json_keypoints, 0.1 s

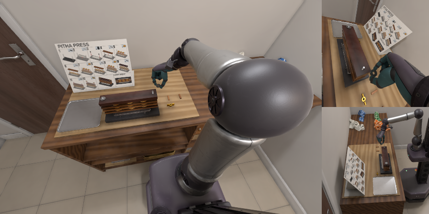R 473 74 186, -10 14 -98, 71 70 3, 11, tips 15 28 124, 15 65 125, 7 43 69, -10 41 61, -22 40 56. Base. Camera 14 141 599, 60 -11 -79, -17 -98 0
{"arm": {"points": [485.3, 56.4, 303.7, 462.2, 62.9, 185.2, 484.2, 84.6, 186.1], "thumb": [15.3, 28.3, 123.9], "index": [15.0, 64.7, 125.2], "middle": [6.8, 43.5, 68.8], "ring": [-9.5, 41.3, 61.2], "little": [-21.6, 40.3, 55.6]}, "base": [0.0, 0.0, 0.000]}

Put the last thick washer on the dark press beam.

{"arm": {"points": [478.8, 74.6, 306.2, 459.6, 85.1, 187.8, 474.1, 98.9, 188.4], "thumb": [15.3, 32.2, 123.0], "index": [15.4, 61.2, 124.3], "middle": [6.7, 43.5, 68.6], "ring": [-9.6, 41.5, 61.2], "little": [-21.4, 40.4, 55.6]}, "base": [-0.2, 0.2, 0.000]}
